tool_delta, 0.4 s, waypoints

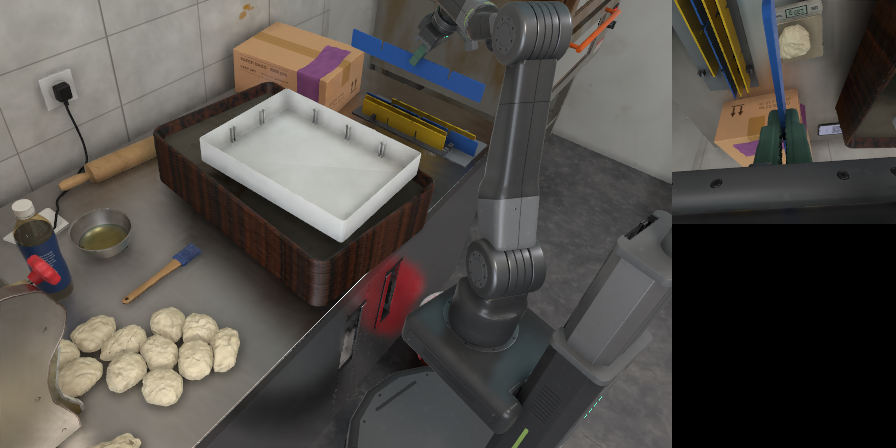R 260 660 1308, -34 90 26, -61 0 -79, 4. Base. Camera 1766, 6 69 72, 100 -8 0

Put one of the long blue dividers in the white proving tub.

R493644503500498500496 B500500500
